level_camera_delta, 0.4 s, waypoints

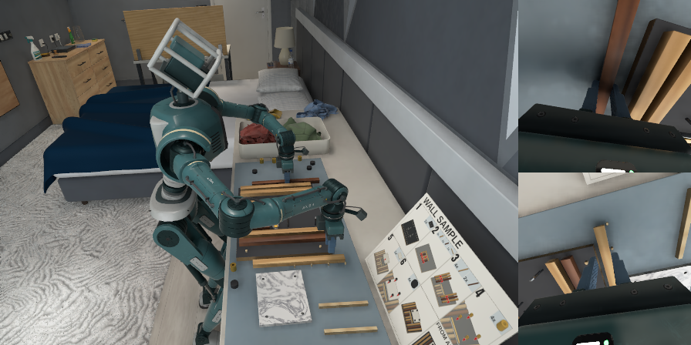R 186 774 788, 0 100 0, 4 0 -100, 26. L 81 829 1252, 0 100 0, 3 0 -100, 21. Base. Camera 858, -3 53 85, 100 5 0

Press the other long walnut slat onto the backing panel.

R500500500 L492457476500500500479
